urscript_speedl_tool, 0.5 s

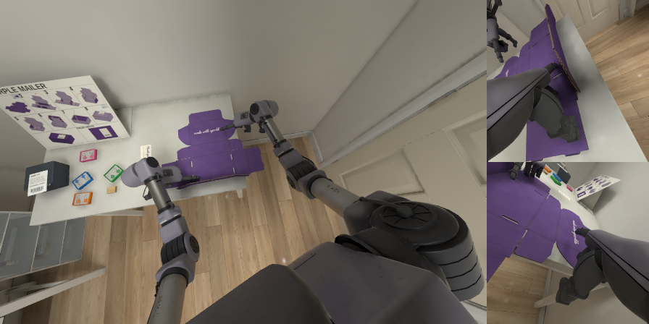R -22 773 431, -12 99 1, -99 -12 7, 60, tips 16 17 109, 30 143 97, 5 40 64, -11 38 59, -27 36 54. L -325 788 152, -17 98 -7, -91 -18 -37, 63, tips 17 -17 107, 31 -150 87, 5 -40 64, -11 -37 58, -27 -36 54. Base. Camera 1583, 0 95 32, 100 0 0

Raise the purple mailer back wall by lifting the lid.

speedl(in_tool([0.114, -0.061, 0.015, -0.02, 0.00, -0.01]), a=5) # right
rq_move(97) # right
set_thumb([0.000, 0.000, 0.000]) # right
set_index([0.000, 0.000, 0.000]) # right
set_middle([0.000, 0.000, 0.000]) # right
set_ring([0.000, 0.000, 0.000]) # right
set_little([0.000, 0.000, 0.000]) # right
speedl(in_tool([0.000, 0.000, 0.000, 0.00, 0.00, 0.00]), a=5) # left
rq_move(129) # left
set_thumb([0.000, 0.000, 0.000]) # left
set_index([0.000, 0.000, 0.000]) # left
set_middle([0.000, 0.000, 0.000]) # left
set_ring([0.000, 0.000, 0.000]) # left
set_little([0.000, 0.000, 0.000]) # left
set_base([0.000, 0.000, 0.000])
